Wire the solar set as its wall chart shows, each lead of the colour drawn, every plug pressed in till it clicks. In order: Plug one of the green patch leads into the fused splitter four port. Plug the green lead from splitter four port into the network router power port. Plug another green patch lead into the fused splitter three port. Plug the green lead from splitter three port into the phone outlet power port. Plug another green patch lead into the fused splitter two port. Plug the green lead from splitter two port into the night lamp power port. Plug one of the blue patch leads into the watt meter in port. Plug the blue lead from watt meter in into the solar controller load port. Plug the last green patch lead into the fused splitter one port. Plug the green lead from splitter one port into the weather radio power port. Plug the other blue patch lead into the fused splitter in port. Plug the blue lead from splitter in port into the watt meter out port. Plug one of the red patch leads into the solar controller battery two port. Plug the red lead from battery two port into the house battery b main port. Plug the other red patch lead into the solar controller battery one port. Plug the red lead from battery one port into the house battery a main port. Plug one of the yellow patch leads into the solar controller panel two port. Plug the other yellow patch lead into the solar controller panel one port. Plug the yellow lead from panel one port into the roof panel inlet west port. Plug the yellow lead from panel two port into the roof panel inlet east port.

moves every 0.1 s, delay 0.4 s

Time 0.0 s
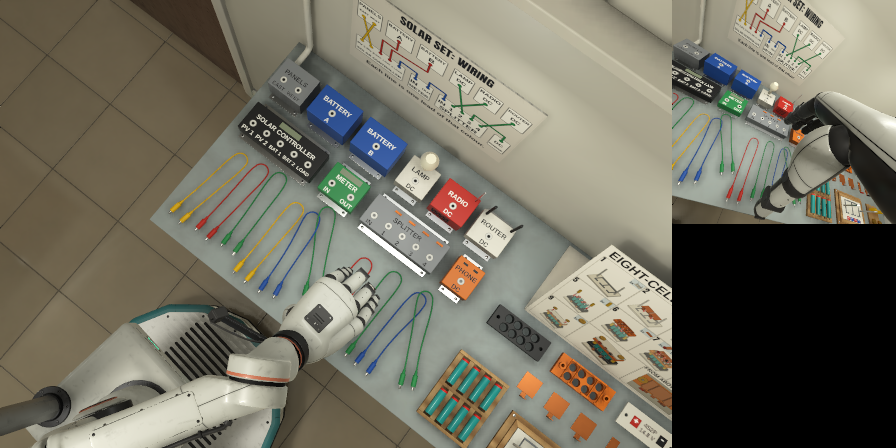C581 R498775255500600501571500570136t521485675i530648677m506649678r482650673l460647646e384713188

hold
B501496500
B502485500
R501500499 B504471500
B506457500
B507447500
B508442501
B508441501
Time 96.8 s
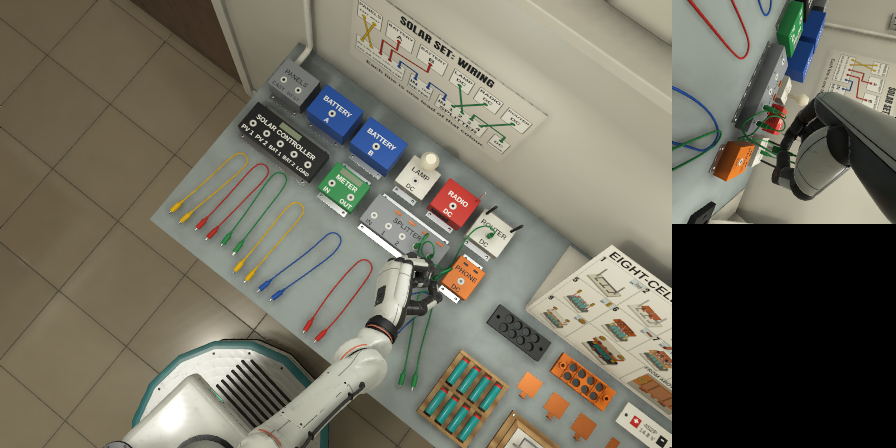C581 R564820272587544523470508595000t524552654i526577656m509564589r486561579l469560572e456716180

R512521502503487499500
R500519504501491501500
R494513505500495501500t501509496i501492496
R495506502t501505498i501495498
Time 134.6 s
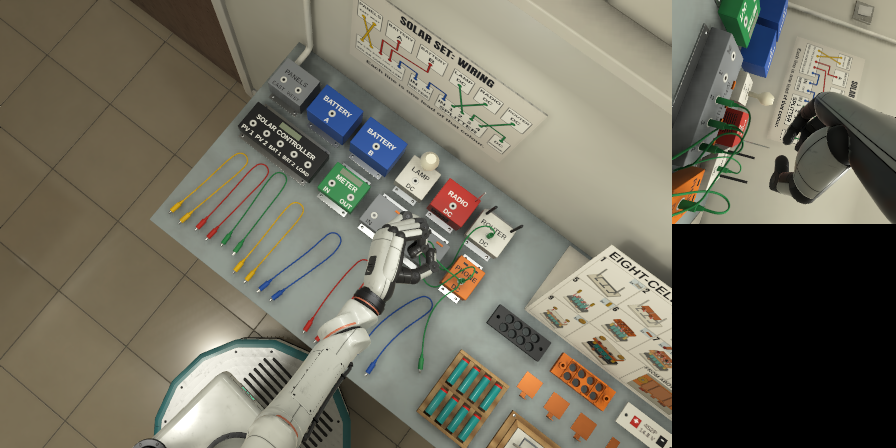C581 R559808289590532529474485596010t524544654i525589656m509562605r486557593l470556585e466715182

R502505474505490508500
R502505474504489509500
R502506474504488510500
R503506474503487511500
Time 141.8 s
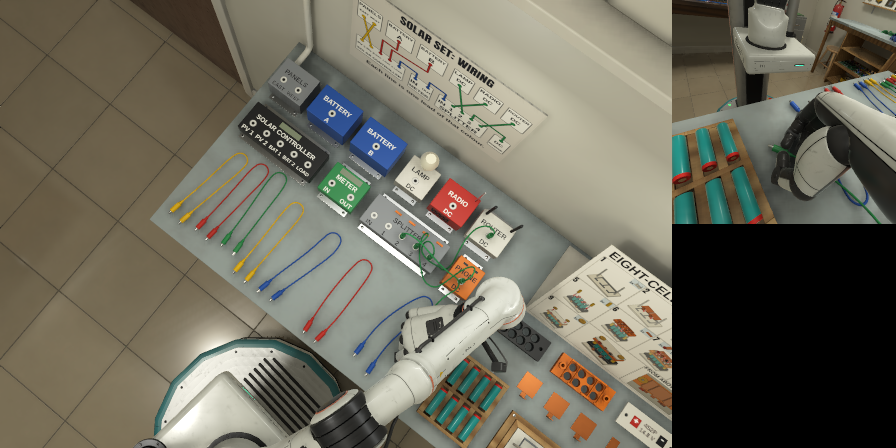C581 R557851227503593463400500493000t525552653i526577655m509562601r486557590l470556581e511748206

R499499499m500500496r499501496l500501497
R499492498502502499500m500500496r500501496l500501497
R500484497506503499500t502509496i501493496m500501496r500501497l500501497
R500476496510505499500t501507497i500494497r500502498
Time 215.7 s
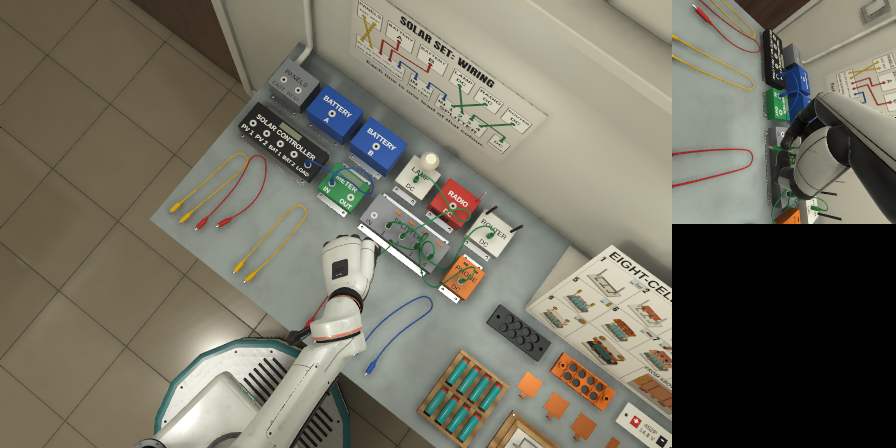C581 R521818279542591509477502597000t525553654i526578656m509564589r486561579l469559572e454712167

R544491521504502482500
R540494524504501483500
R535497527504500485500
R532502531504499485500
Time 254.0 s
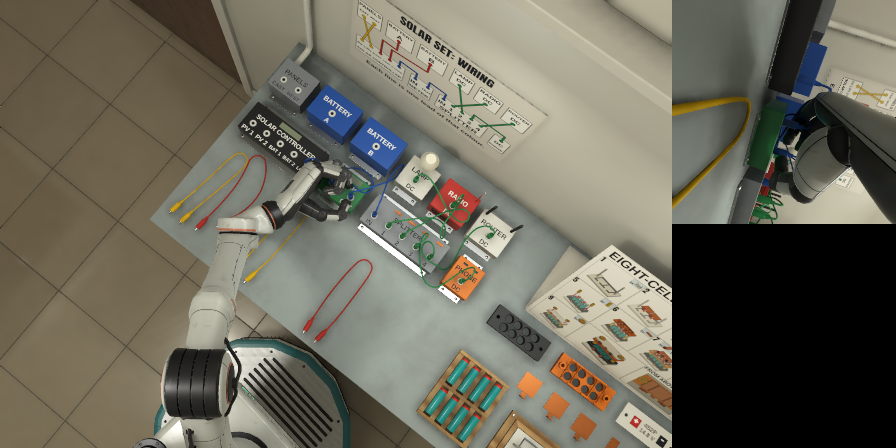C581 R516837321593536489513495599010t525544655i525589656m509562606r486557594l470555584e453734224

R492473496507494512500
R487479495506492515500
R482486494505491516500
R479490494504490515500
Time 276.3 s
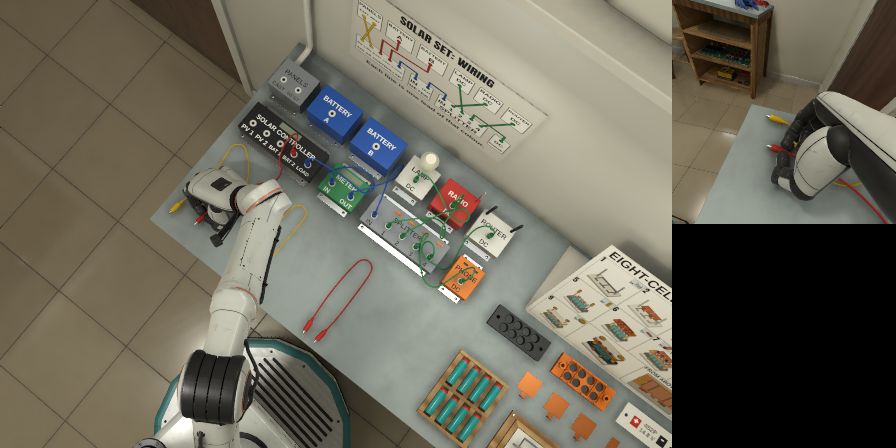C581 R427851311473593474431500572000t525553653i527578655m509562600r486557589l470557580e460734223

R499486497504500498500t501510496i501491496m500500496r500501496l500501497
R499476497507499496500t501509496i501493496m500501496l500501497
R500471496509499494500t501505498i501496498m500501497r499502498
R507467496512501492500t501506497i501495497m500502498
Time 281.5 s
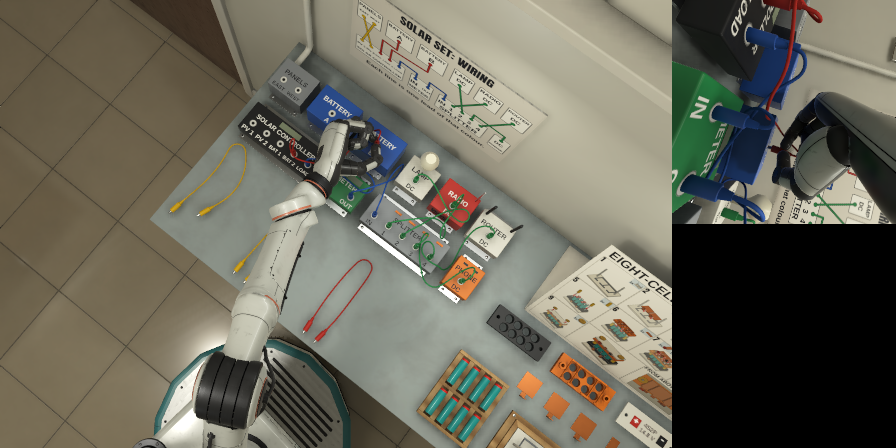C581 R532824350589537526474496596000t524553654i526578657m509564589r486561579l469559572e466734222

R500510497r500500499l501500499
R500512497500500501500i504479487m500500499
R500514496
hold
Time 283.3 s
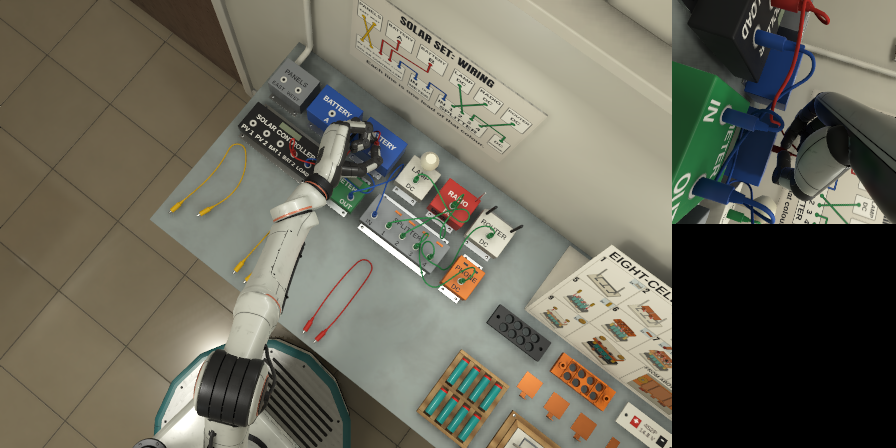C581 R532826349589538526474495596000t524552654i526580655m509561596r486558587l469557579e466735223

Ri500501501r500500503
Ri500500501
hold
Ri500499500
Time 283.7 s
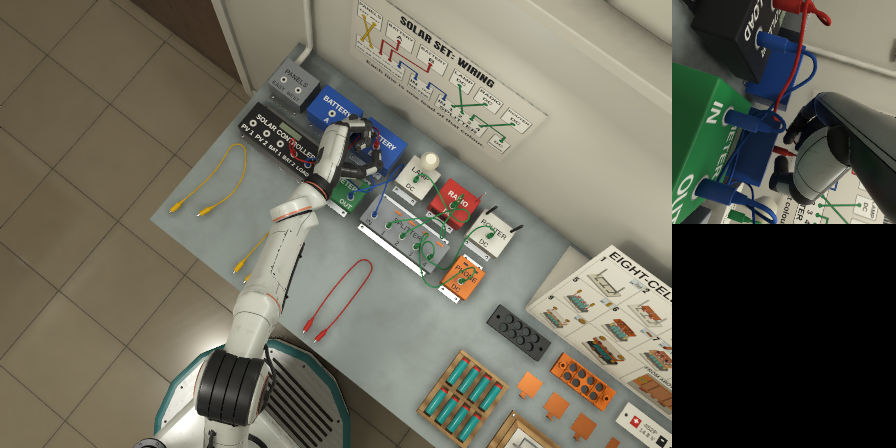C581 R531827349589538526474495596011t524544655i525591656m509562605r486558591l470555584e466735223

R498497498i500498500
R496495497
R493491497
R491488497
R491481496501500500500
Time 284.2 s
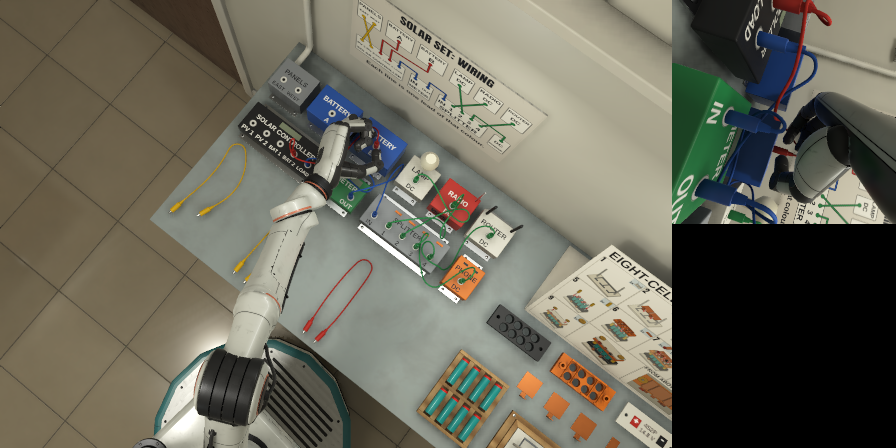C581 R531827349589538526474495596010t524545654i525591657m509562605r486557593l470555585e466735223

R495473496502499501500
R497466493501497503500
R497461485498495506500
R495466473495493508500
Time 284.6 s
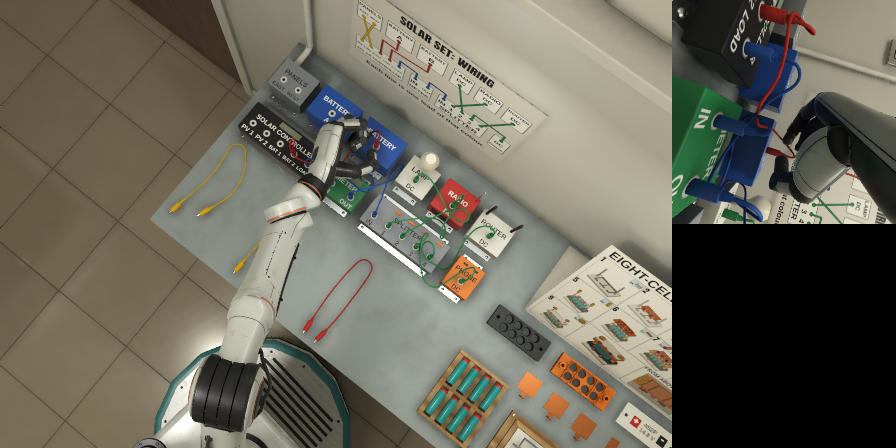C581 R528823349589538526474495596010t524545654i525590657m509562605r486557593l470555585e465733221

R493478462492492509500
R493491455490493510500
R493497452489493511500
R494502453489493511500
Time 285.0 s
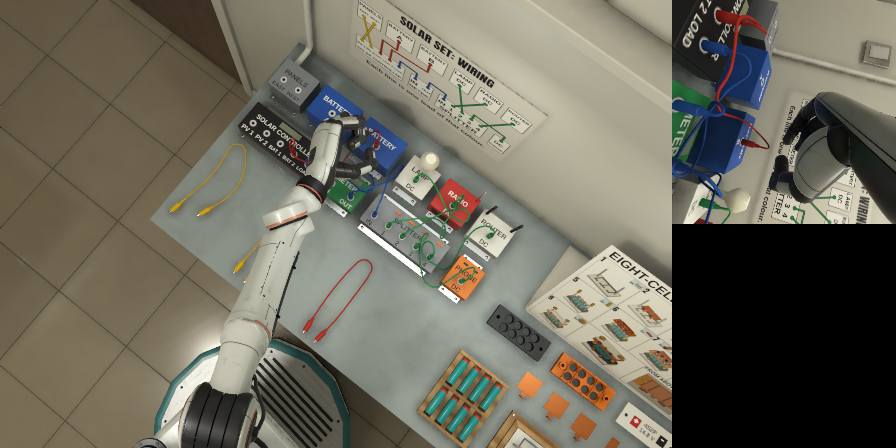C581 R526809344585542531468494595010t524545654i525590657m509562605r486557593l470555585e463726211

R495505453488494510500
R496508452488494510500
R497510452488495511500
R497510453488495512500
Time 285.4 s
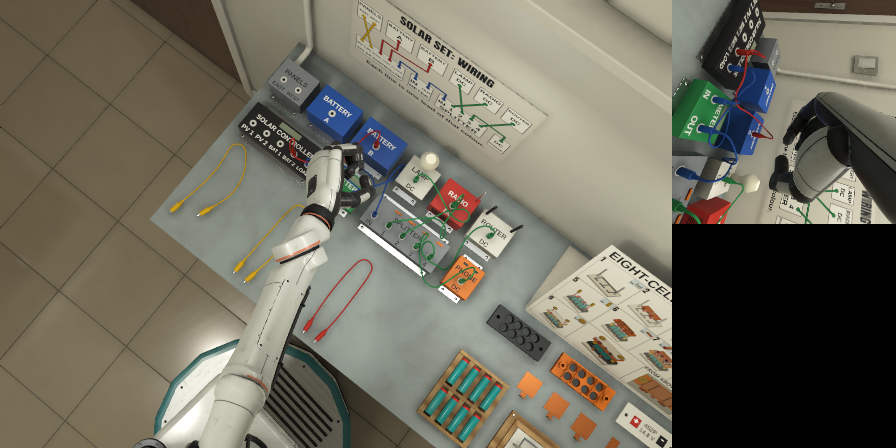C581 R522805326574558533457502590010t524545654i525590657m509562605r486557593l470555585e461717192

R496509455488496512500
R495509455487496512500
R495510455487496512500
R495511457487497513500
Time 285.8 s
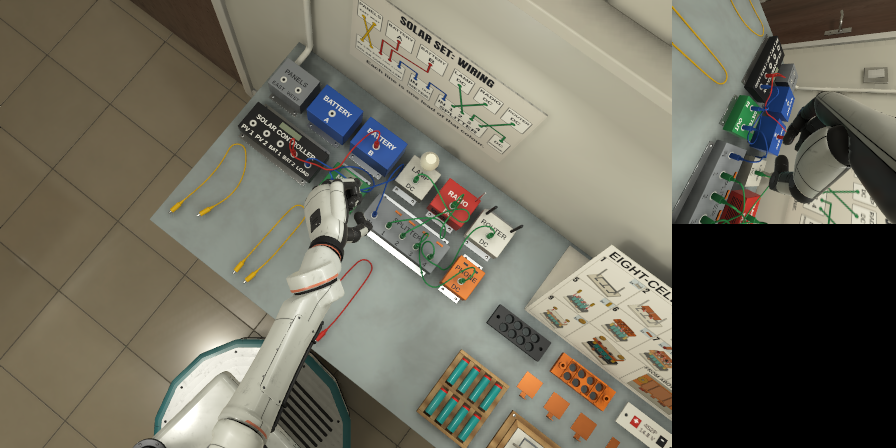C581 R518809307562572530448510585010t524545654i525590657m509562605r486557593l470555585e459713178

R495511459487498514500
R495512461487498515500
R495513463487498515500
R495514465487499515500
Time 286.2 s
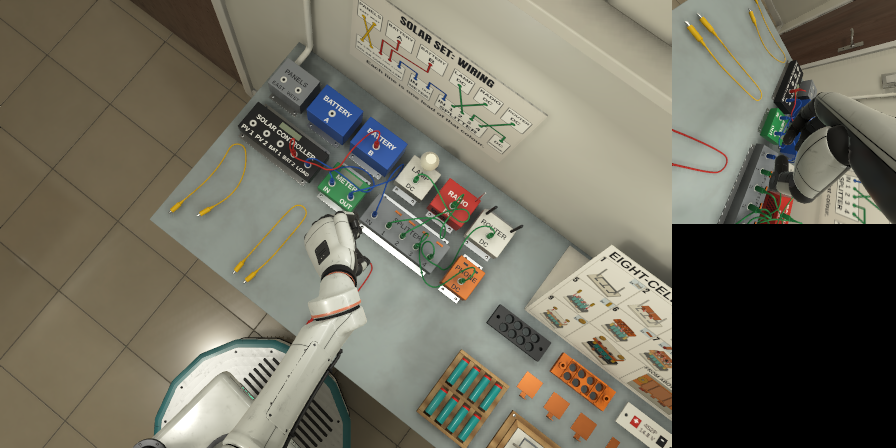C581 R515813287547586521439514578010t524545654i525590657m509562605r486557593l470555585e456713171

R496514468487500515500
R497515472488500516500
R498517475489500516500
R499519478489500516500
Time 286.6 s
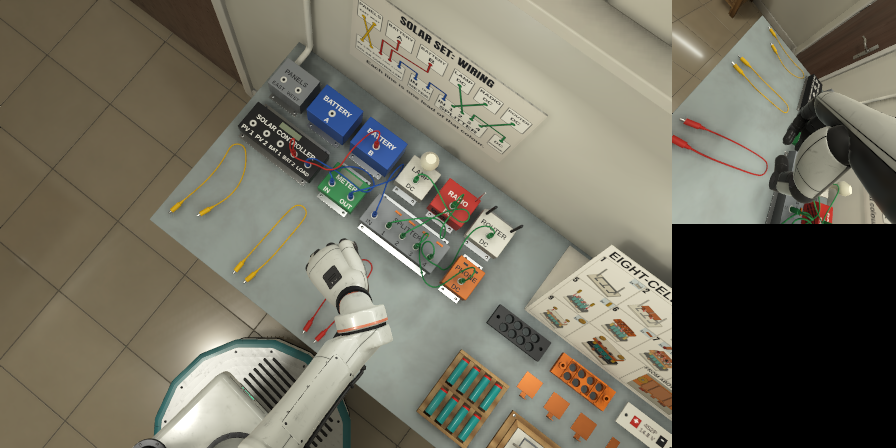C581 R511819271528596508433514573010t524545654i525590657m509562605r486557593l470555585e458713172

R499520481489501516500
R500522483489501517500
R500523486490501516500
R501523489491501514500
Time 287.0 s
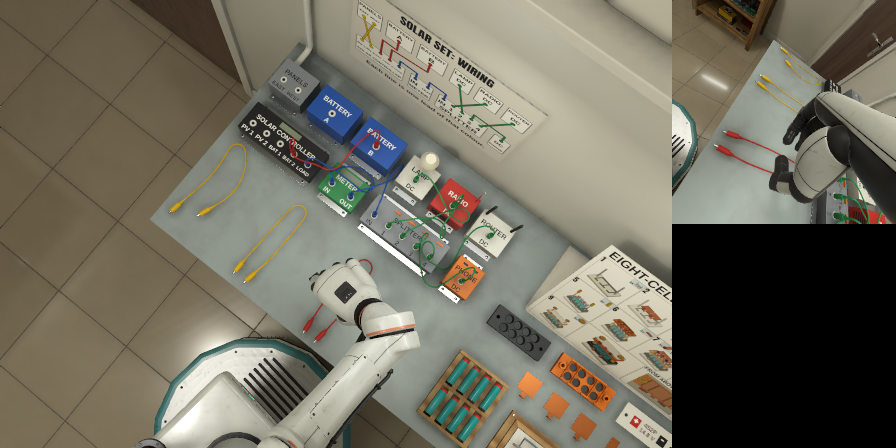C581 R509826258506600493430509571010t524545654i525590657m509562605r486557593l470555585e464714177

R500521491493501512500
R499515493496501508500
R499507496498500503500
hold
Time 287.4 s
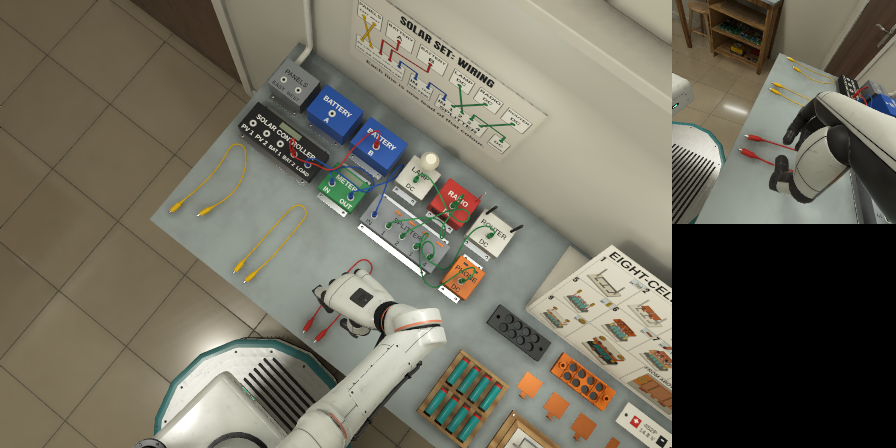C581 R507835251483596479429503570010t524545654i525590657m509562605r486557593l470555585e477719187

hold
hold
R494500493
R488501487500501500500
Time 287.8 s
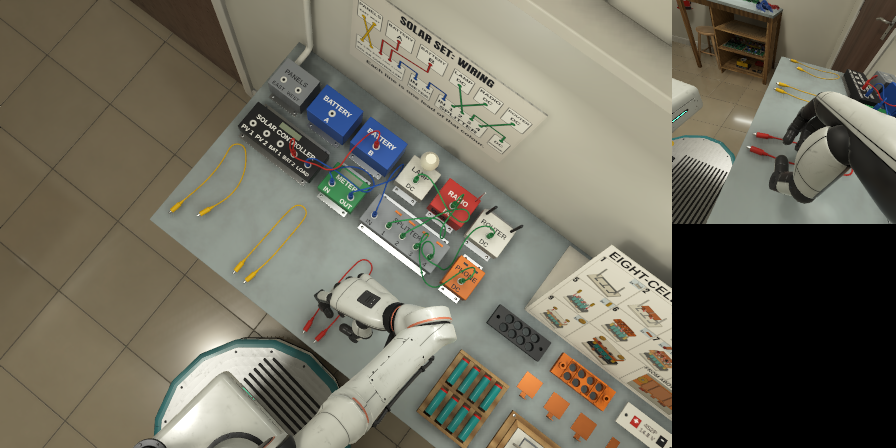C581 R507840249473593474429500571010t524545654i525590657m509562605r486557593l470555585e486723193

R483502482
R479503480
R477505478
R476506477500501500500
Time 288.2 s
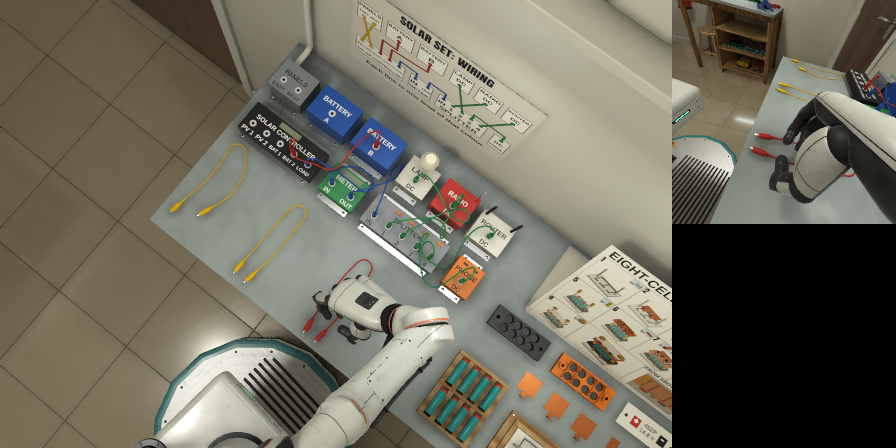C581 R505840247473593473429500571010t524545654i525590657m509562605r486557593l470555585e485723192

R480510479
R485513485
R493515492
R498513497
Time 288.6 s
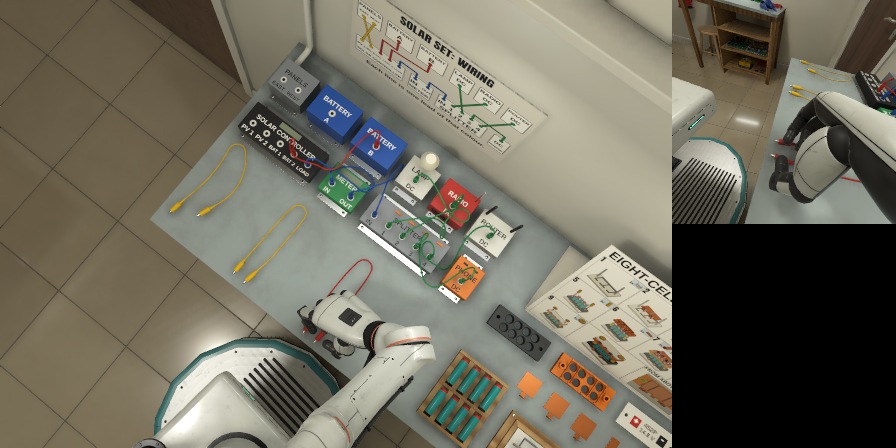C581 R496842238474593474430500572010t524545654i525590657m509562605r486557593l470555585e479719187

R503508503
R508502507
R510500509
R510500509i500499499
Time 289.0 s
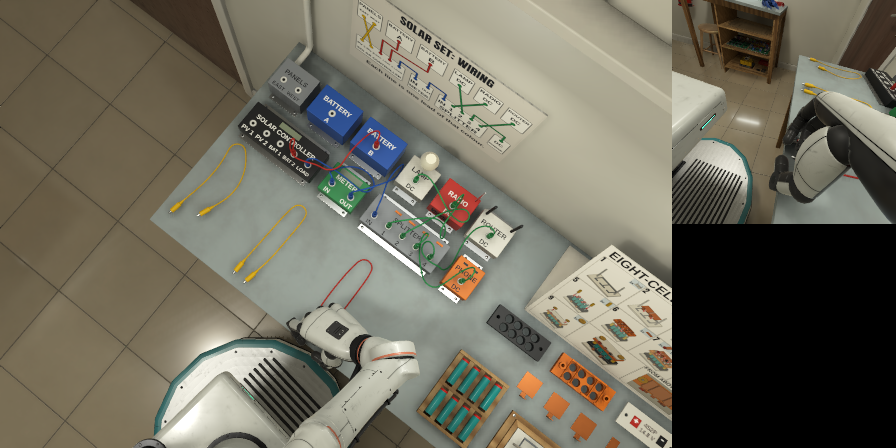C581 R491848233473593474431500572010t524545654i525590657m509562605r486557593l470555585e477718184

R510500509
R510500508
R510500509
R509501508
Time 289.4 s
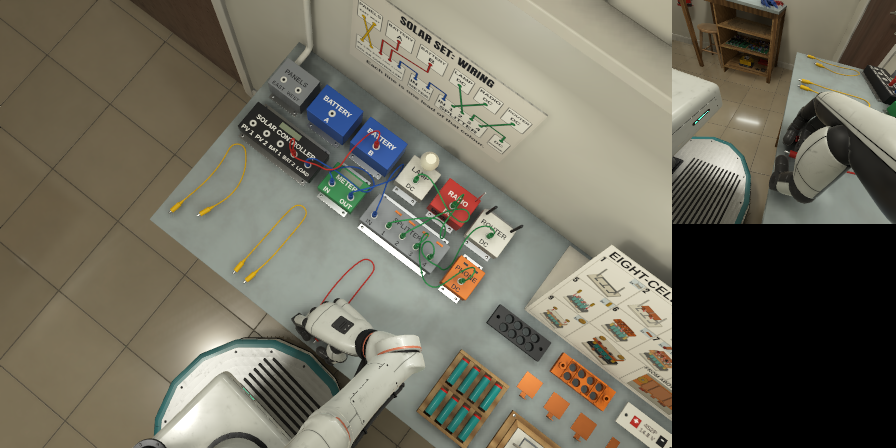C581 R494850236473593474431500572010t524545654i525590657m509562605r486557593l470555585e480720187

R506501505
R502502501
R499502499
hold
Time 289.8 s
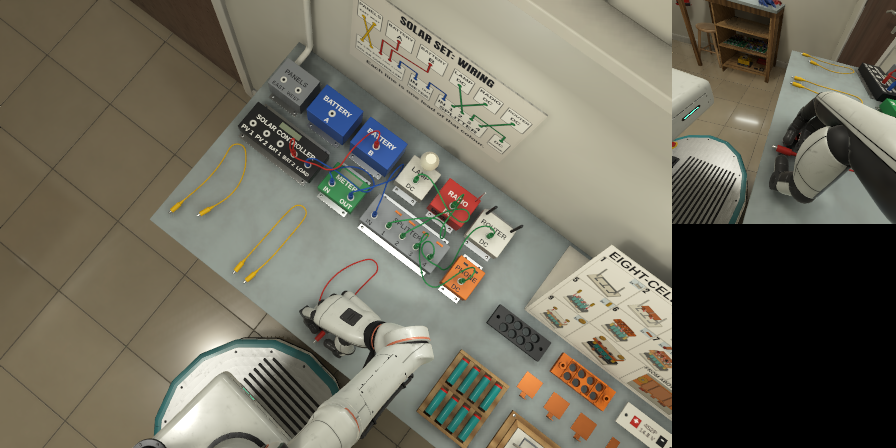C581 R499850240473593474431500572009t524545654i525589656m509562605r486557593l470555585e484722190

Ri500500501
hold
hold
hold
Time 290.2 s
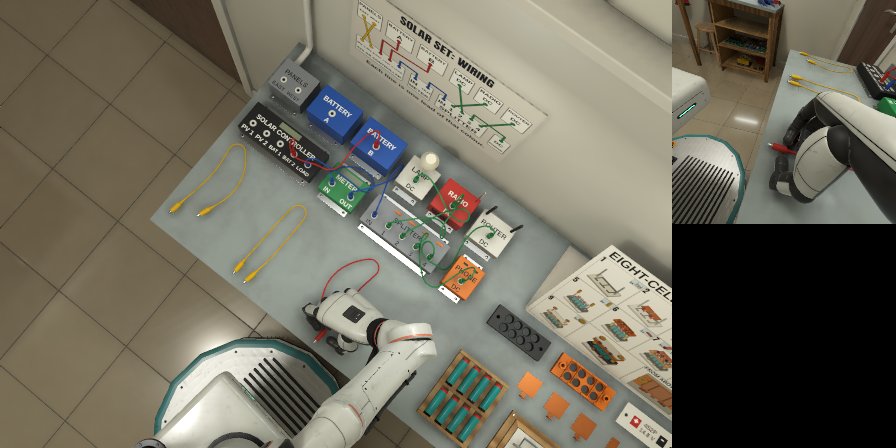C581 R500851241473593474431500572009t524545654i525589656m509562605r486557593l470555585e485722191

hold
Rt500499501i499501501
hold
hold
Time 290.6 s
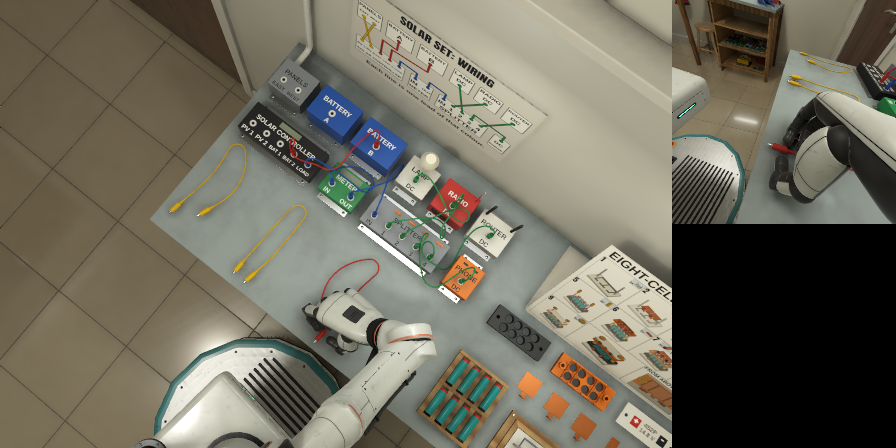C581 R500851241473593474431500572009t525545654i525588656m509562605r486557593l470555585e485722191

hold
hold
Rt500505500i501495500
hold
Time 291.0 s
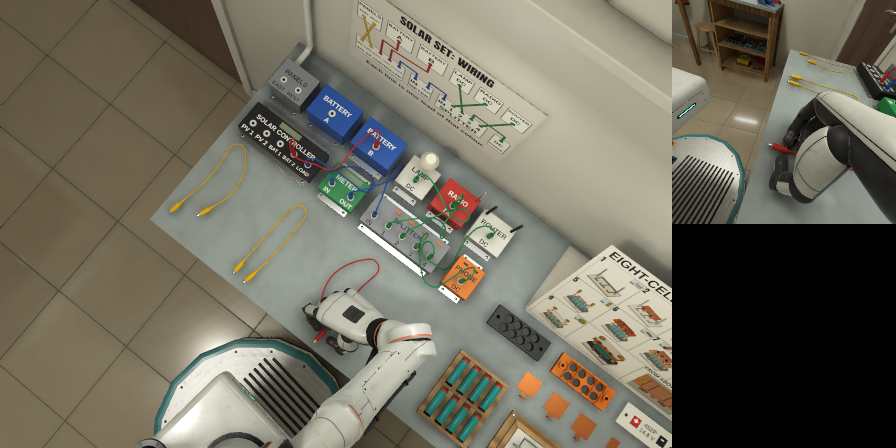C581 R500850241473593474431500572009t525545655i525588656m509562605r486557593l470555585e485722191

Ri501495500
Rt499503500i500495500
Ri500495500
Rt499502500i500495500
Rt500503500i501495500
Rt500499500i500499500
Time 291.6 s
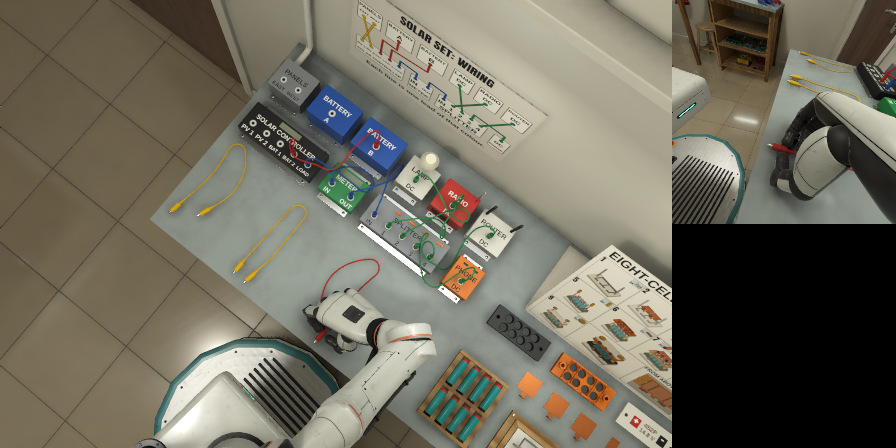C581 R500851241473593474431500572002t525549654i526584656m509562605r486557593l470555585e485722191

Rt500503499i500497498m500500499r500500499l500500499
Rt501507497i501493496m500500495r500500496l501500496
Rt501510495i502491494
Ri502491495m500500495r500500496l501501496
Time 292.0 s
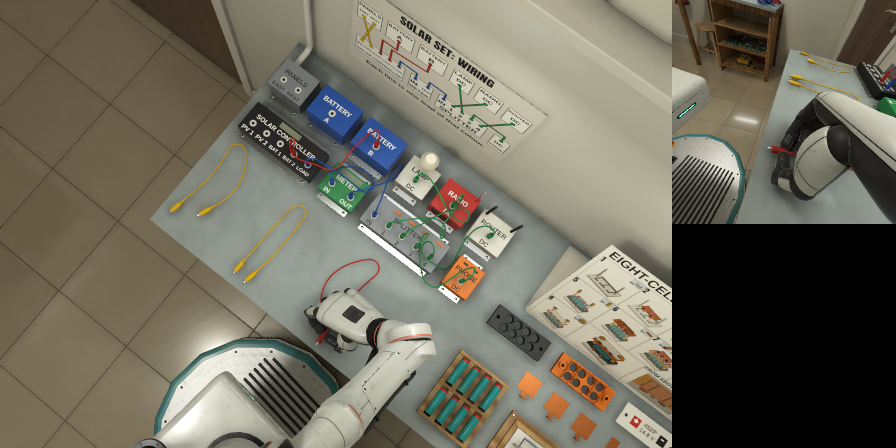C581 R500851241473593474431500572000t524551654i526579657m509562605r486557593l470555585e485722191

Rt501509497i502492497m500500496r500500496l501501496
Rt500505499i500496499m500500496r500500496
Rm500500496r499501496l500501497
Rt500506497i500495497m500500496r499501496l500501497
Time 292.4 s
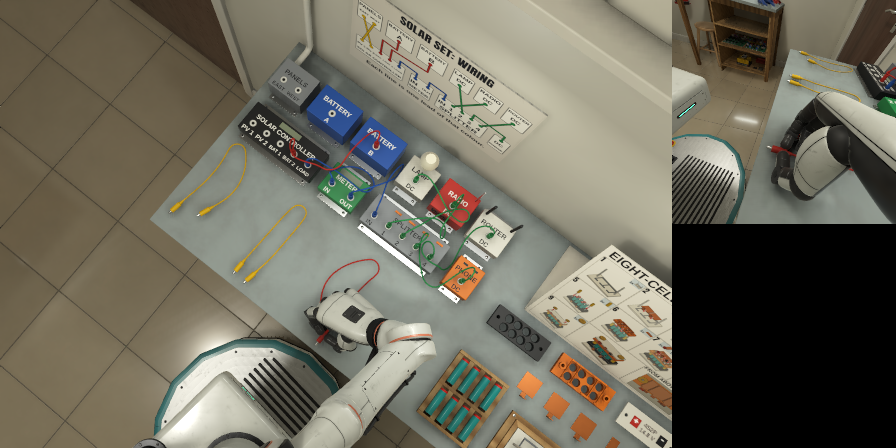C581 R500851241473593474431500572000t525552654i526577656m509562601r486557590l470556581e485722191

R500499499t500507497i501493497m500500496r500501496l500501497
R500495499t501508496i502492496m500501496r500501497l500501497
R500489499t501507497i501494497m500501497r500502498
R500481499501501500500t501504498i501496498m500501497r499502498l500501498
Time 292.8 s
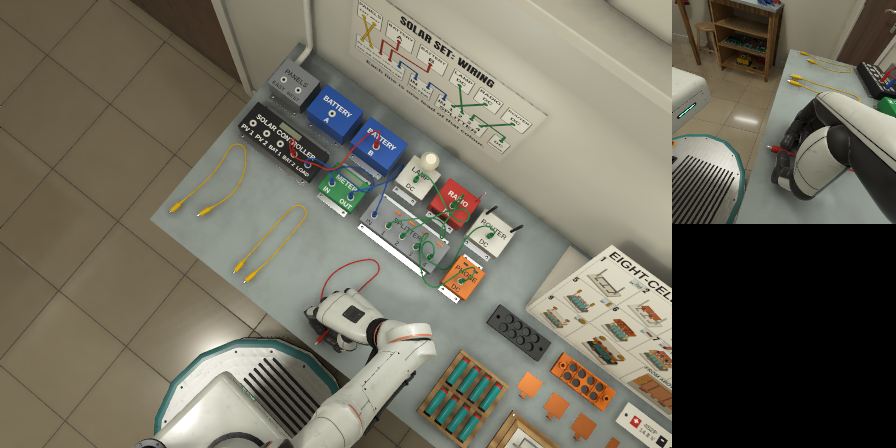C581 R500851241473593474431500572000t525552654i526578656m509562596r486557585l470557577e485722191

R499473499501501499500m500501498l500501499
R498466500502501498500r499502499
R496458501502502497500t500506498
R495452501502503497500t501507497i501494497
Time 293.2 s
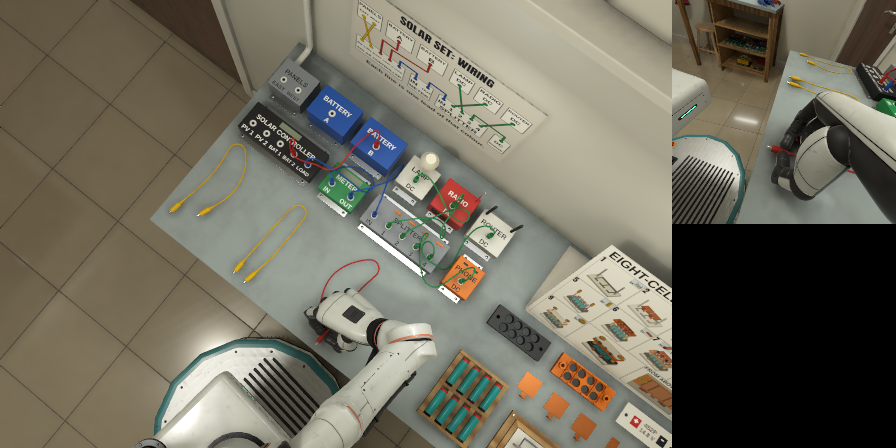C581 R500848241473593474431500572000t525552654i527577656m509563590r486559581l469558573e484722190

R494447501503504497500t501508496i501493496
R493447502503504497500t501509496i501492496
R493445503502504497500t501510495i501491495
R493445503502504497500t501511495i502491495
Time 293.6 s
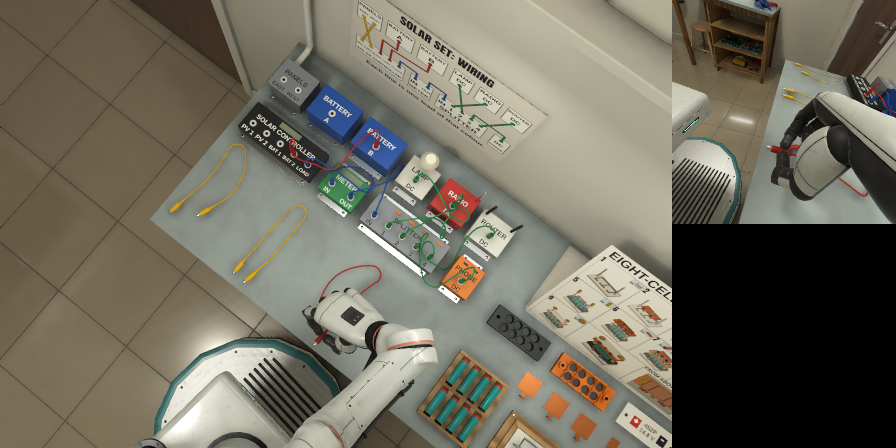C581 R499835242476594478432500574000t525552654i527577656m509564589r485561580l469559572e475717183

R493445503502504497500i502490495
R492445503503504497500
R493445504503504497500
R493445503502504497500
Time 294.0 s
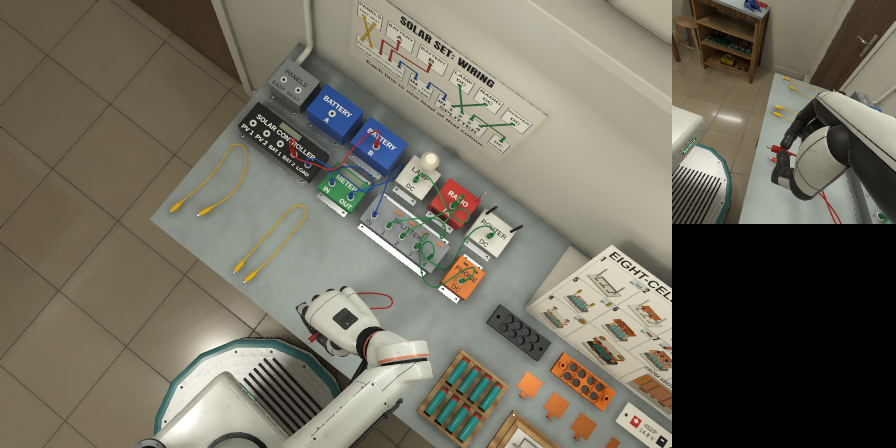C581 R496812243480597484437500578000t525553654i526577656m509564588r485561580l469559572e460713171

R493446503502504497500
R493446504502504497500
R493445504502504497500
R494446503502504497500
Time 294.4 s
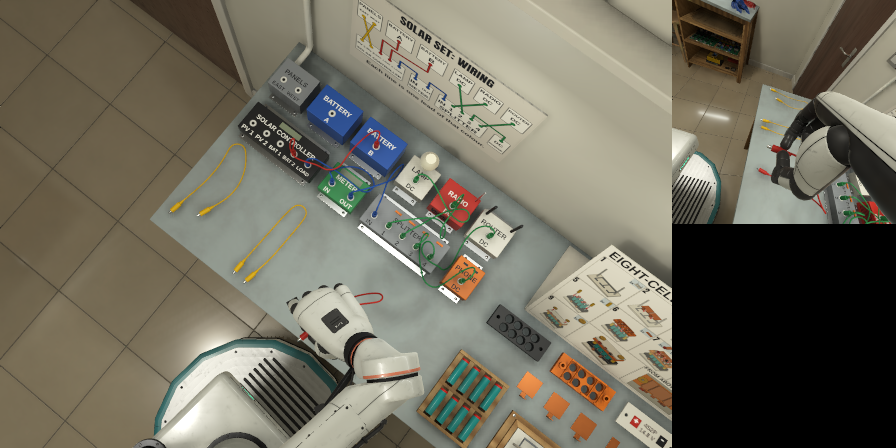C581 R493788245485598490442500582000t525553654i526577656m509564588r485561580l469559572e448713162

R495447502502505498500
R497450502501504499500
R497454503500504499500
R495460506500504500500
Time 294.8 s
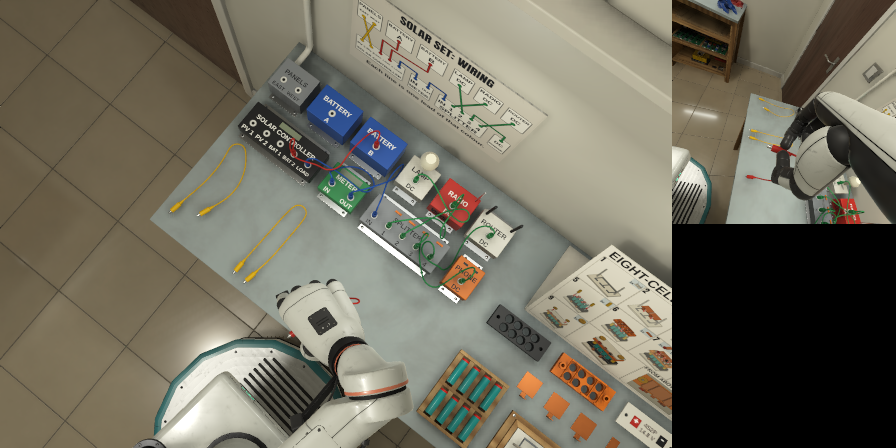C581 R490764246490599494447500585000t525553654i526577656m509564588r485561580l469559572e443713157

R488468509500504500500
R482477514500504500500
R474484520500504500500
R467491526500504501500
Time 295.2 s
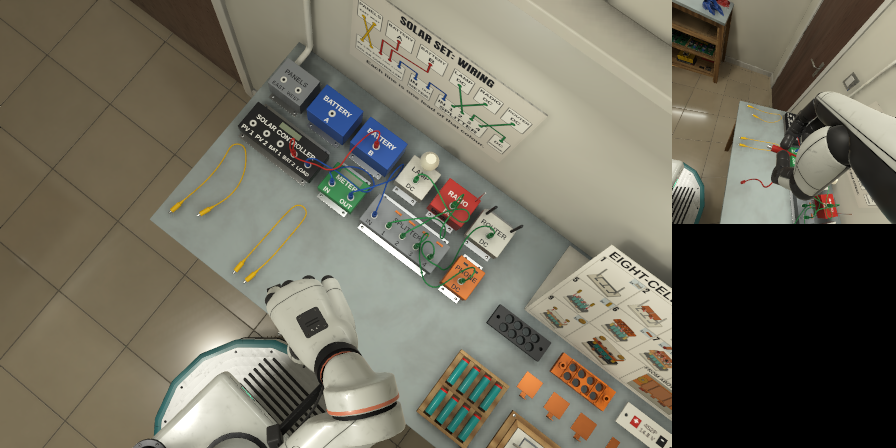C581 R489742248493600496453500588000t525553654i526577656m509564588r485561580l469559572e444713157

R462496528501504501500
R460499529502504500500
R459500529502504500500
R459500530502505501500
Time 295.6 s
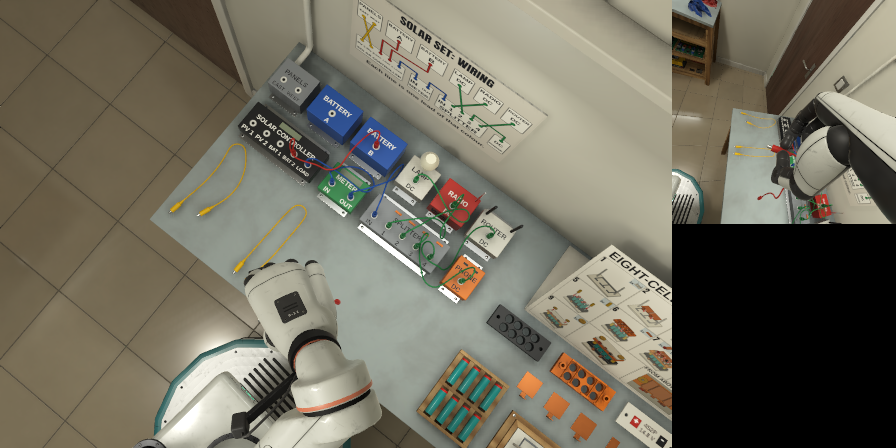C581 R481731254493600496459501591000t525553654i526577656m509564588r485561580l469559572e446713157

R460500530502505501500
R459500529503504501500
R460500529503504500500
R461500528502504501500
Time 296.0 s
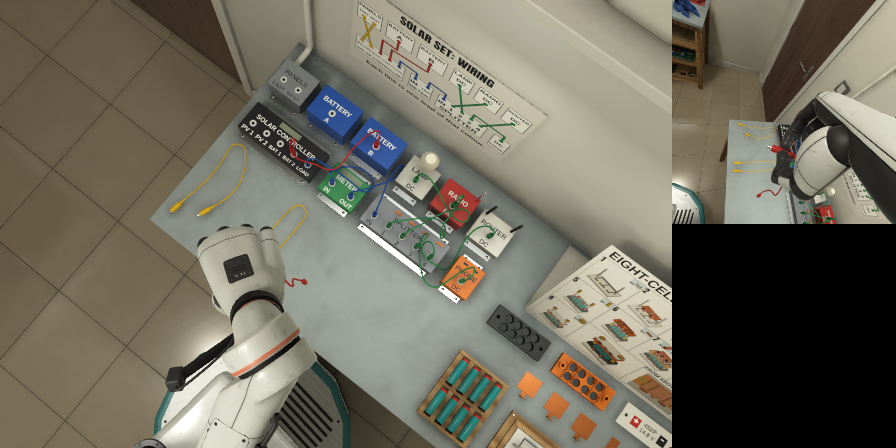C581 R463730266493600495464502593000t525553654i526577656m509564588r485561580l469559572e449713156

R464501527502504501500
R471504522502503501500
R479507515502503501500
R487511509
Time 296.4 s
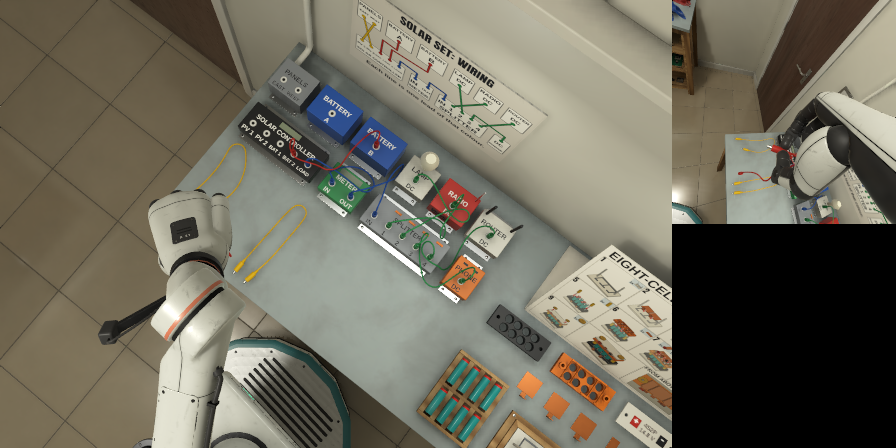C581 R446730279493600496471502596000t525553654i526577656m509564588r485561580l469559572e452712160

R494515504
R499520501
R501525500
R501531499t501510495i502492496
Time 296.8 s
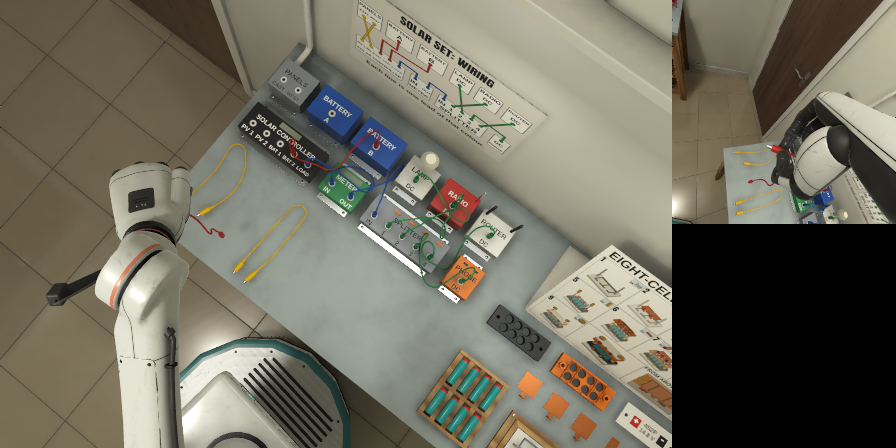C581 R432732288492600497476501597000t525553654i526577656m509564588r485561580l469559572e453712167

R502534499502498500500t500506497i501495498r500500499
R503534499505495499500t500507496i500494497
R508533504509494497500t501509496i501493496
R514530512512494497500i502491496
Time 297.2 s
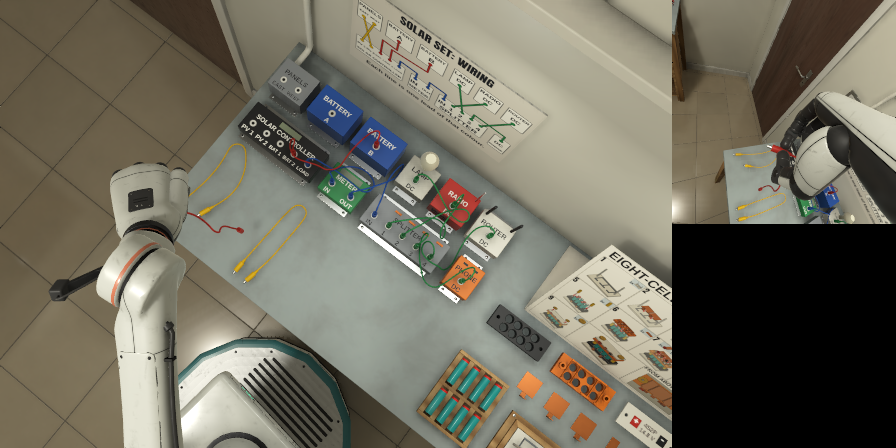C581 R430740290492600498476500597000t525553654i526577656m509564588r485561580l469559572e453712164

R519527520514495496500t501511495i502490495
R522523525515497496500
R522521527515499495500
R522520527515500494500
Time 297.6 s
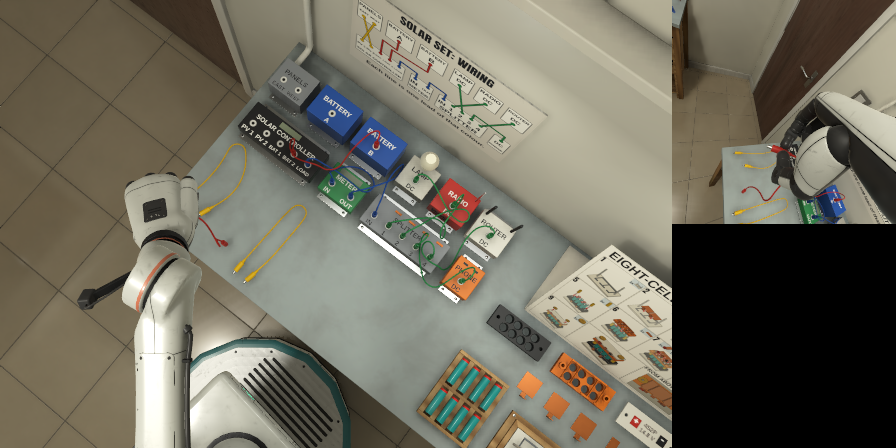C581 R432755291494600504470494595000t525553654i526577656m509564588r485561579l469559572e453713158

R522521526514501493500
R522522525513502492500
R522524525512503490500
R521525524511504489500
